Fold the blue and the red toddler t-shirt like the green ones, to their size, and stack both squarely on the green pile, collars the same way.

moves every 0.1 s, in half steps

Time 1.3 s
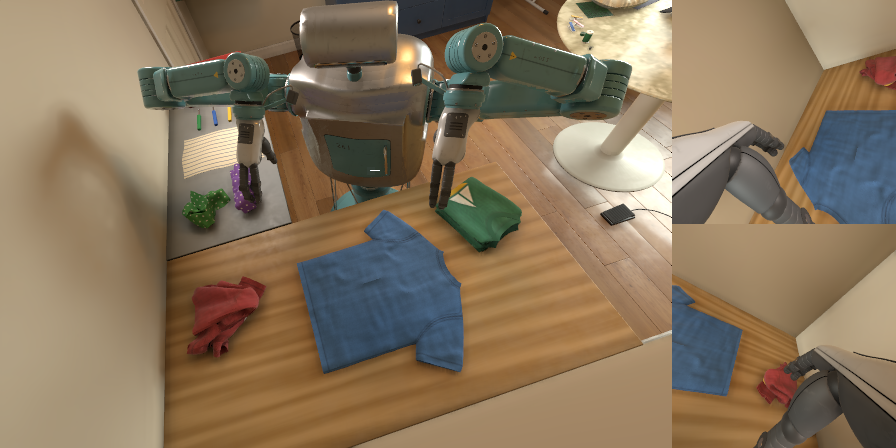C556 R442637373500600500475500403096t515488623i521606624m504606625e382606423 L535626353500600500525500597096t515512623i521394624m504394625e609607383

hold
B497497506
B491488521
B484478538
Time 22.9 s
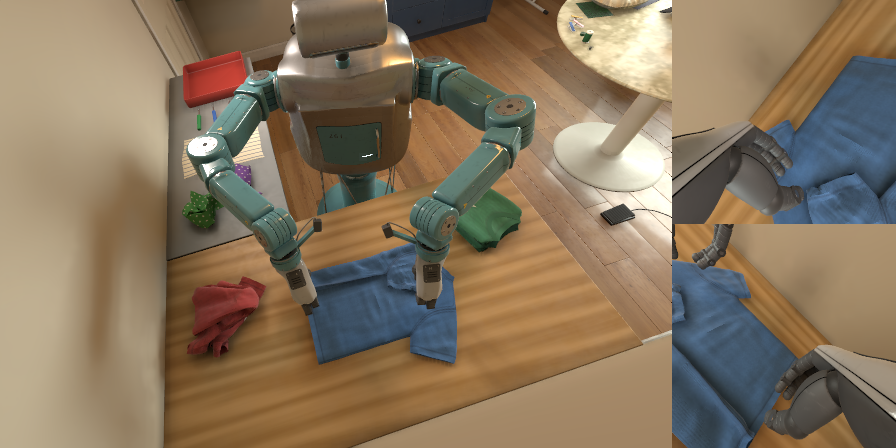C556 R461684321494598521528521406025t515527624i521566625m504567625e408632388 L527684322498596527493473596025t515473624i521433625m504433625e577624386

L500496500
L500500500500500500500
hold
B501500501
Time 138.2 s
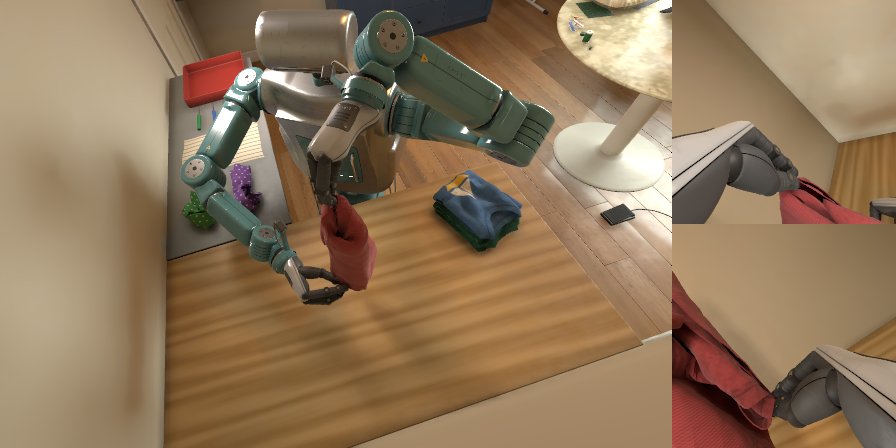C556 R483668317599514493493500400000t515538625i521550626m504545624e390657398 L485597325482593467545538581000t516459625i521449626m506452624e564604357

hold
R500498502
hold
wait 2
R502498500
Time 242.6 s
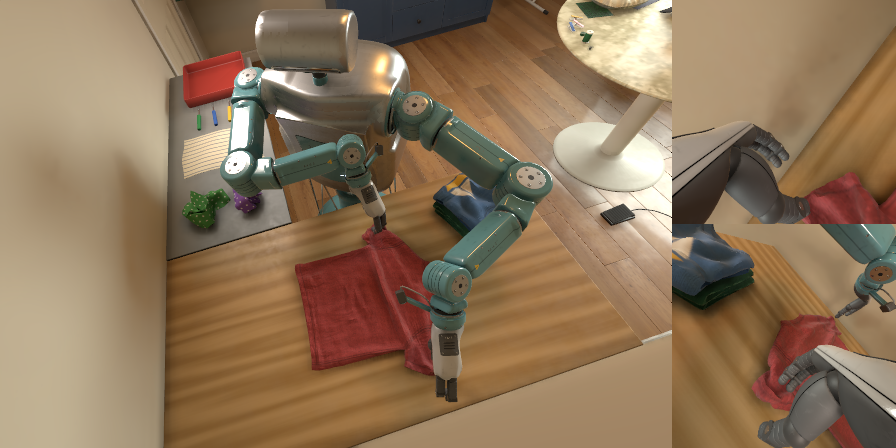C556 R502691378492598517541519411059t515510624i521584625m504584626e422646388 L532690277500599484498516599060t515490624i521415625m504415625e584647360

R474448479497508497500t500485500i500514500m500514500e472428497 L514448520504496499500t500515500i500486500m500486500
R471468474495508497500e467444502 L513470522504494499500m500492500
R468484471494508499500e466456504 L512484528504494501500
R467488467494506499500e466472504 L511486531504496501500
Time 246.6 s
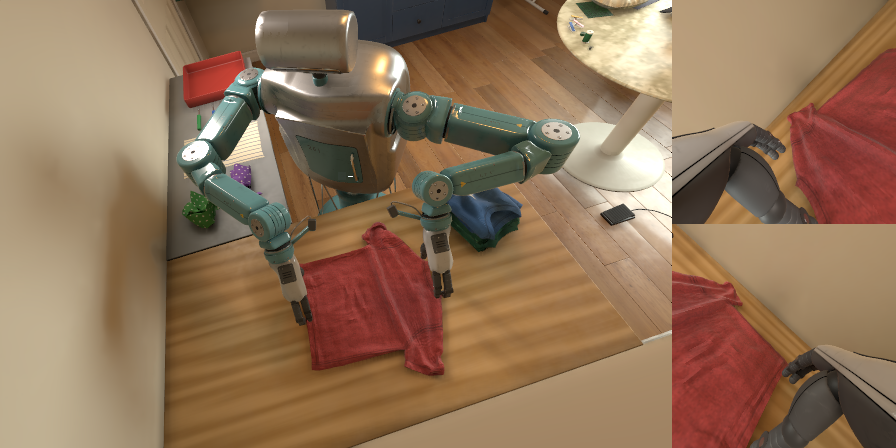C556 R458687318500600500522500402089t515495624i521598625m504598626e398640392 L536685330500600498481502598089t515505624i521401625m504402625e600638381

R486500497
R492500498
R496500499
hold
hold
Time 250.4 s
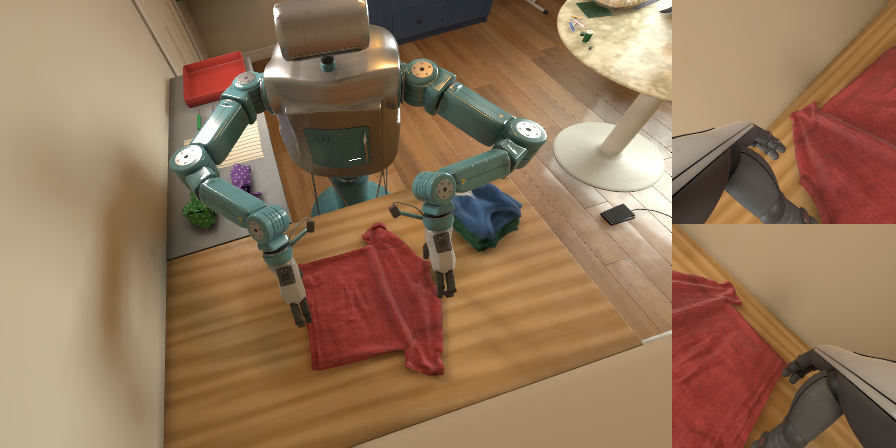C556 R457687317500600500522500403089t515495624i521598625m504598626e395640388 L537685330501600497480503598089t515505624i521401625m504402625e593649395

hold
R510510500 L495512505
R518520500 L487524509502500500500
R526532502500502500500 L483536510504500501500
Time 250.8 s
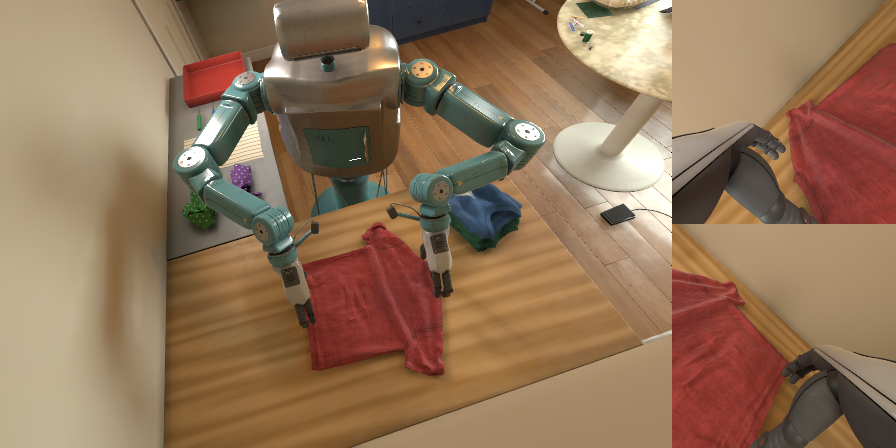C556 R459688317500600500522500403089t515495624i521598625m504598626e396641388 L536688331501600498479502598089t515505624i521401625m504402625e592650395

R526540502 L481546512
R520548501 L485552511502498500500
R510550500 L490552508
R506542499 L493542504
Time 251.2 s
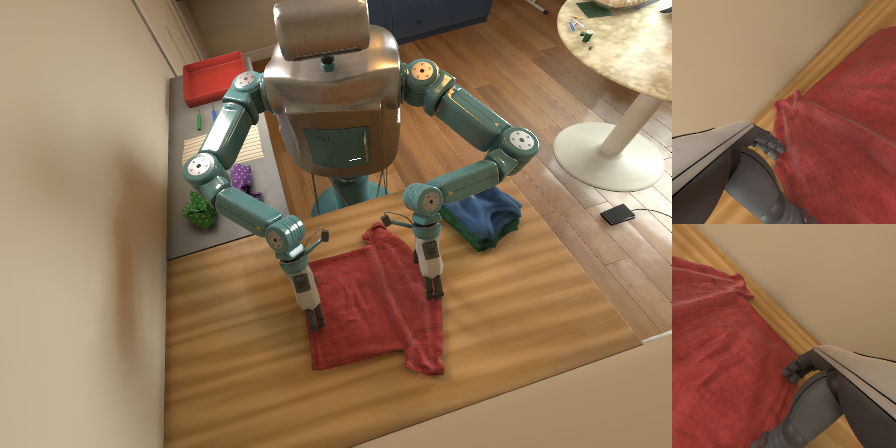C556 R463699318500600500521500402089t515495624i521598625m504598626e400646387 L533699333500600500479500598089t515505624i521401625m504402625e591655395

R502530500 L497530503
R500514500 L500516500
hold
R500504500
L500502500502500500500
hold
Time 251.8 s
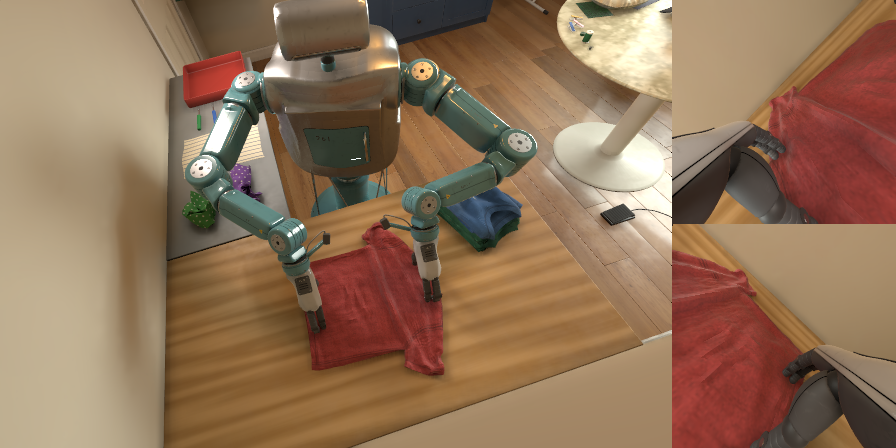C556 R464701317500600499521499402089t515495624i521598625m504599625e400648387 L532702333500600499479501598089t515506624i521401625m504402625e591657395

hold
R496504499 Lt500499500
R492504498
R486504497
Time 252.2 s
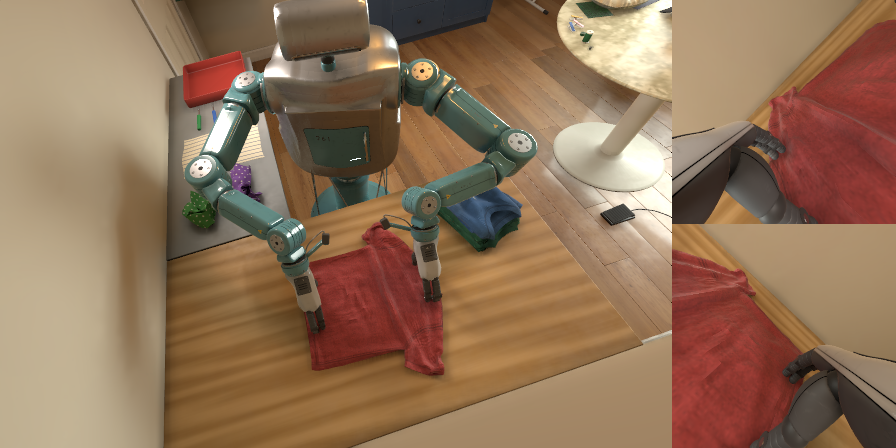C556 R463701317500600499522499402089t515495624i521599625m504599625e400648387 L532702333500600500479500598088t515505624i521401625m504402625e591657395

R483504496 Lt500499501
R483504496
R483504496
R480504497 Lm499499501
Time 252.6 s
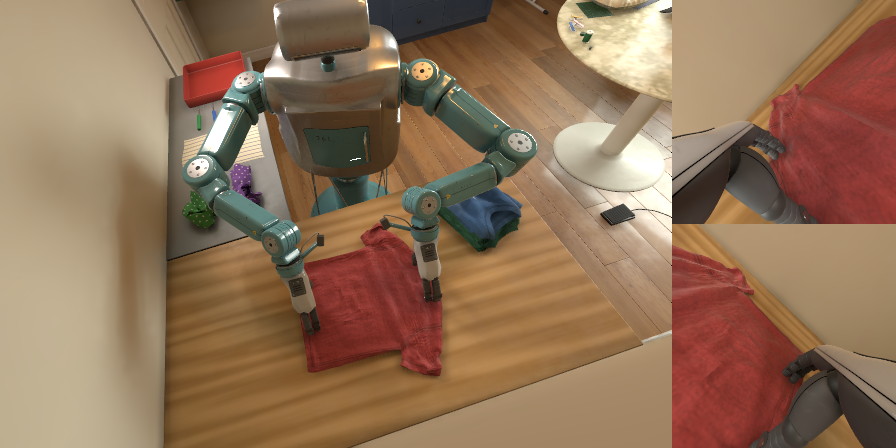C556 R460701316500600499522499402089t515495624i521599625m504599625e398648388 L532702333500600500479500598088t515504625i521401625m504402625e591657395

R480504497e489492501 Lt501500500
R484504496
R490504498 L502504500t501501500i500501500
R492504498t500501501 Lt500496501i500504501m501501500
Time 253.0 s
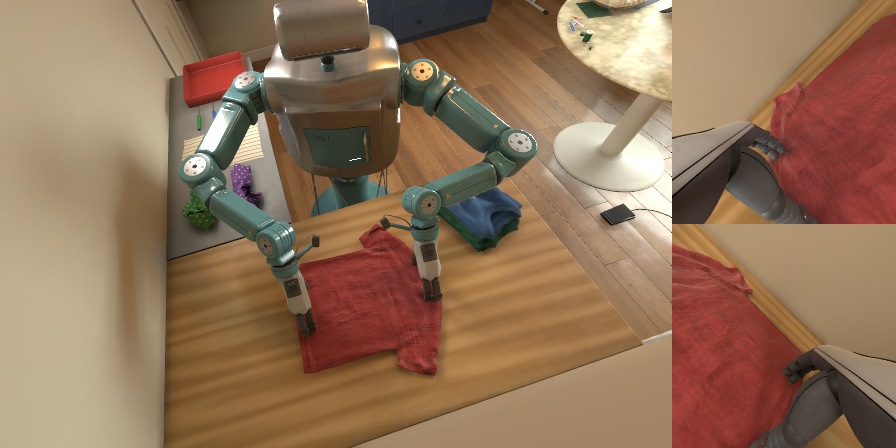C556 R457701316500600499522499402089t515495624i521599625m504599625e396647388 L532702333500600499479501598088t515505625i521402625m504401626e591657395

Lt500492501i500507501m501503499
Lt500489502i500508502m500504500
Lt500490501i500506501m500504500
Rt500502500i500498500m500498500 Lt500495500i500503500
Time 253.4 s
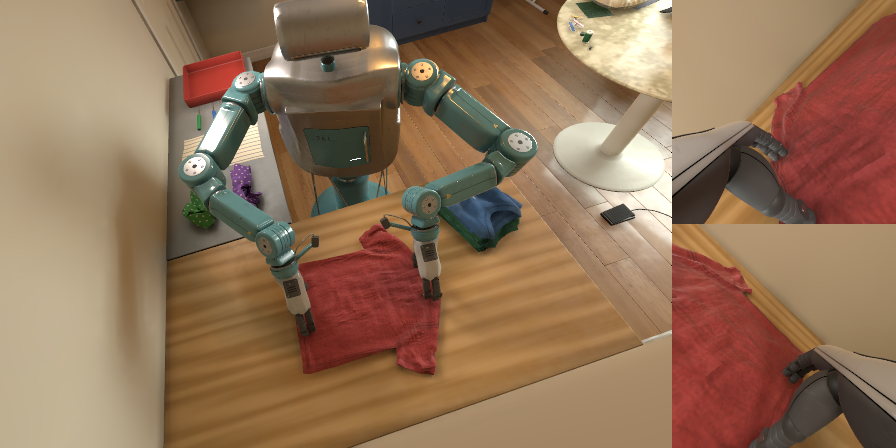C556 R457701316500600499522499402088t516495625i521599625m504599625e396647388 L532701333500600500479500598075t515497626i521409627m504405625e591657395

R498504500t500507501i500494501m500497500 Lt500500499i500500499m500501500
Rt500513501i500491501m500495500 Lt500503499i500498499
Ri500492501m500495500
Rt500507500i500496500
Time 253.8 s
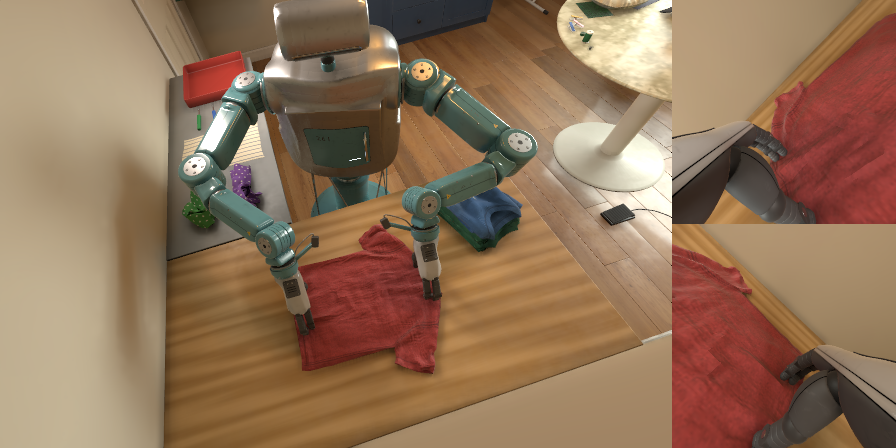C556 R457701316500600500521500402073t516504626i521590626m504594625e396647388 L532702333500600500479500598076t515498625i521408626m504405625e591657395

Rt500502500m500498500
Rt500499499 Lt500502500
Rt500498499i500500499
Rm500499500 Lt500502499i500499500
Rm500498501
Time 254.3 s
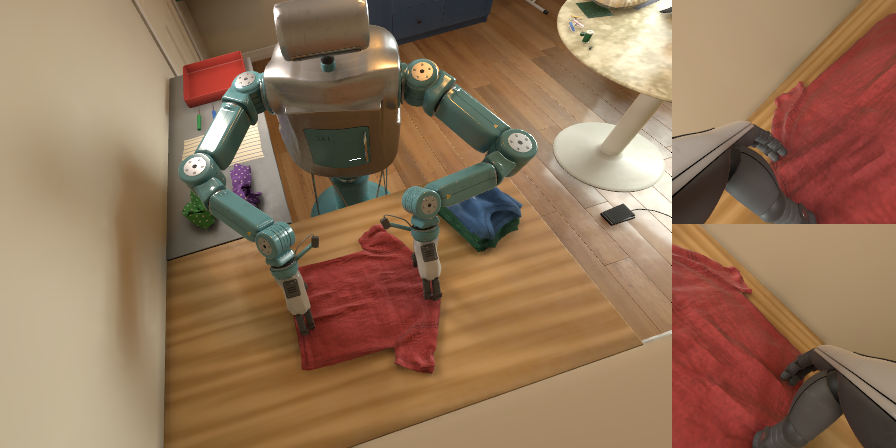C556 R457701316500600500521500402073t516503625i521590625m504593625e396647388 L532702333500600500479500598078t515500625i521407626m504406625e591657395

Ri500499500m500497500
hold
Rt500498500i500502501m499500500 Lt500502500i500498500m500498500
Rt500493500i500508501m500506501 Lt500505500i500494500m500495500
Rt500489500i500511500m500510501 Lt500507500i500492500m500493500
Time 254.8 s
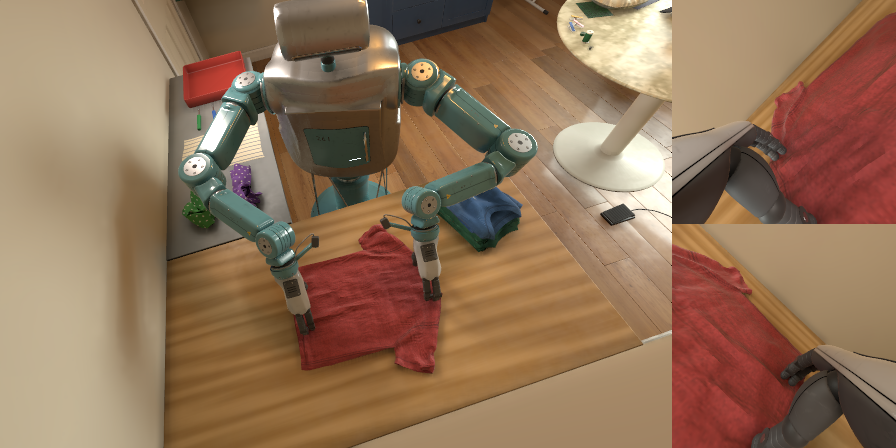C556 R457701316500600499522499402081t515499625i521595626m504595626e396647388 L532702333500600500479500598086t515504624i521403626m504403625e591657395

Rt500490499i500509499m500510500 Lt500507499i500493499m500493500
Rt500493499i500506499m500507500 Lt501505499i500496499m500495500
Rm500505499 Li500498499m500496500
Rt500498499 L500502498
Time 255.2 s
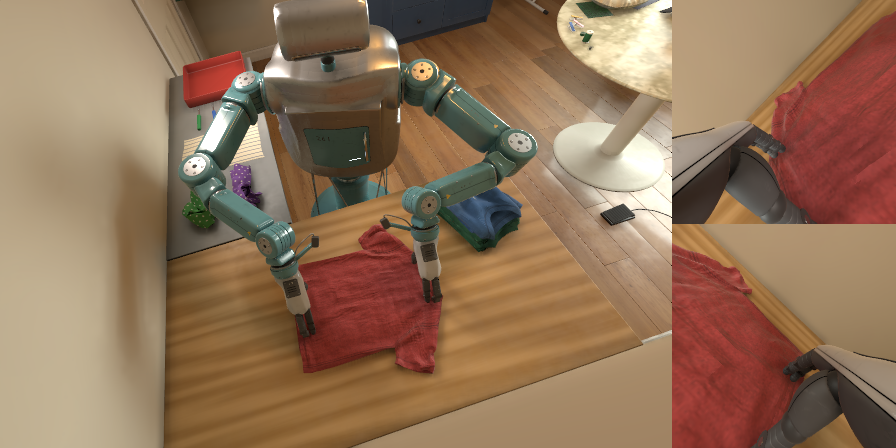C556 R457701316500600499521499402096t515490624i521604625m504603625e396647388 L532702333500600500479500598096t515509624i521400626m504397625e591657395

R500502500t499500500i500499500 Lt500500501
Rt500501500 Li500495498
Lm500499500
Rm500500501 L502500500i501495498
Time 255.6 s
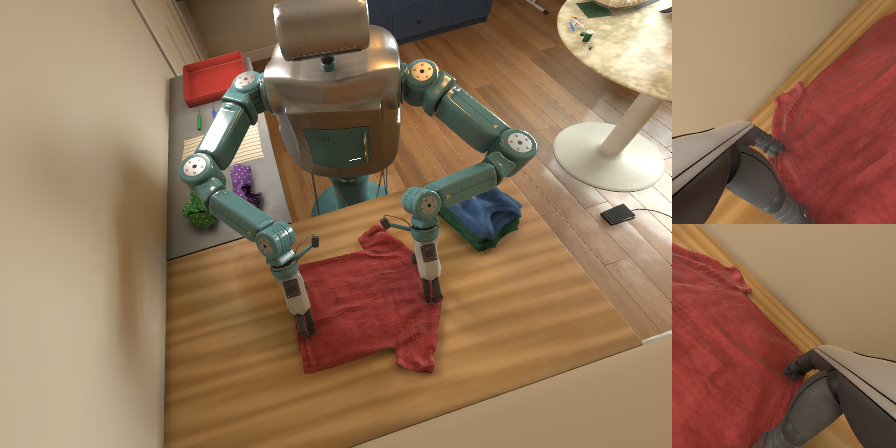C556 R457702316500600500521500402096t515491624i521603625m504604625e396647388 L532702333500600500479500598096t515509624i521399626m504397625e591657395

R500500500i499499501 Li501495498
Rm500499500
Rm500499500 Li500498499m500501500
hold
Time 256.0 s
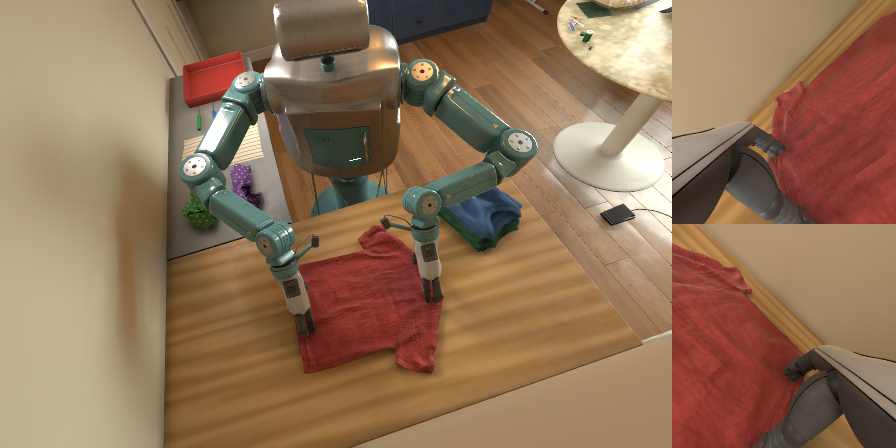C556 R457701316500600500521500402096t515491624i521602625m504604625e396647388 L532702333500600500479500598095t515508624i521400626m504397625e591657395

Rm500499500
Rm500498500
R500498500 L500498500
R500480502 L500480502i500495498
R499460504 L499458504m500501500e503478497
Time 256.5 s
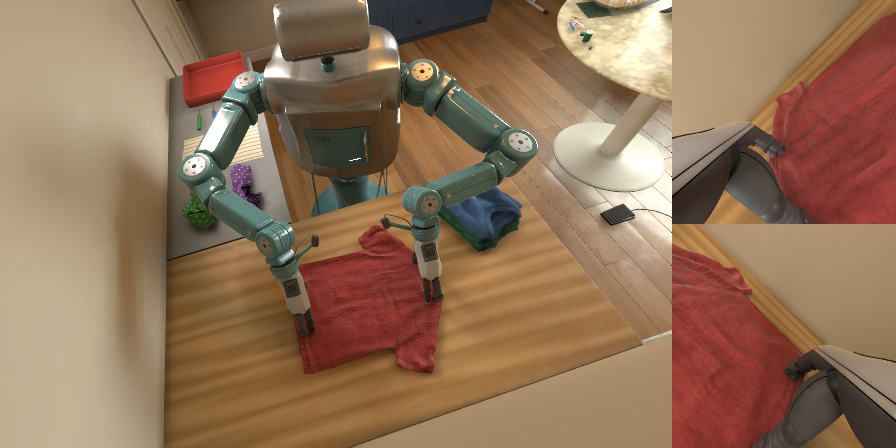C556 R457700316500600500521500402096t515491624i521602625m504602625e396646388 L533700333500600500479500598094t515509624i521401626m504397625e591656395

R494444507i501501500 L498444510500498500500i500496499e501472494
R491440512 L494440515500494500500i500497499e500474492
R487446519 L490446524500488500500
R484456525 L486456534500484500500
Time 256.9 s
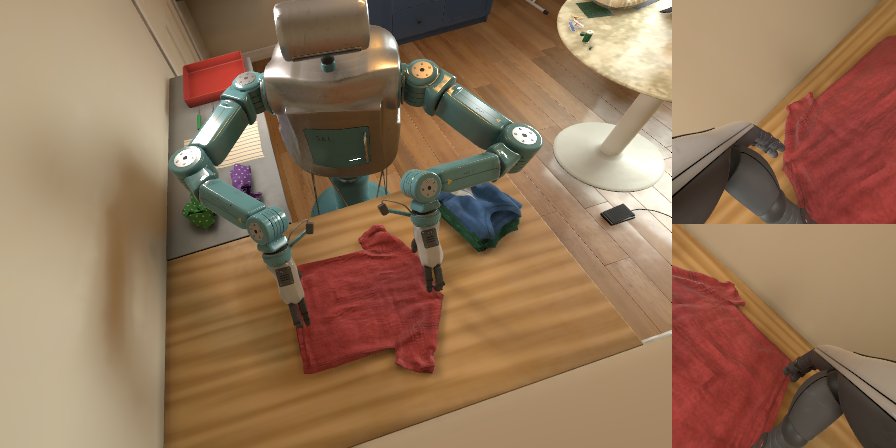C556 R455688319500600500521500402096t515491624i521603625m504602625e392641389 L531688337500600500474500597096t515509624i521398625m504398625e590651394

R477462534 L480462547500480500500
R474464539 L476464556500480500500e482476481
R468470546 L469470568502480500500e479458478
R464476553 L462474577502480500500e473444475
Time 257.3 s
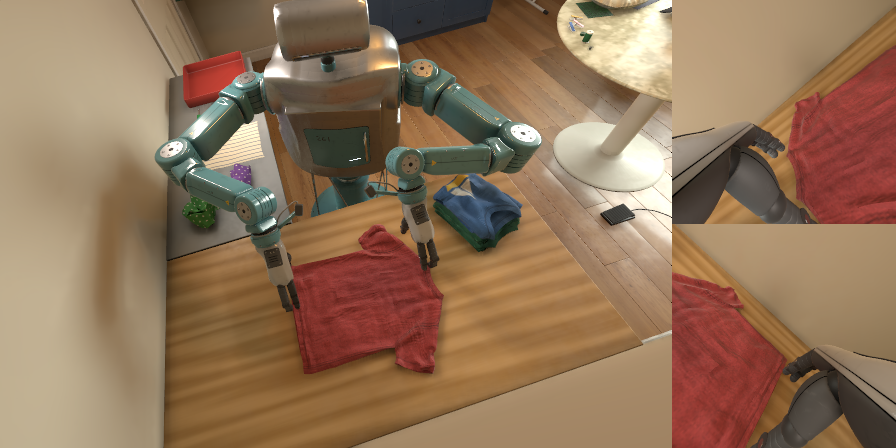C556 R450681327500600499521499402096t515491624i522603625m504602625e384637393 L527681349499600499461500592096t515509624i521398625m504398625e587646390

R460480560 L456480588502480500500e463440468
R460484562 L454486594500482498500e450424467
R464492553 L462492579502486499500e451428473
R474496539 L473496559502488500500e457444483
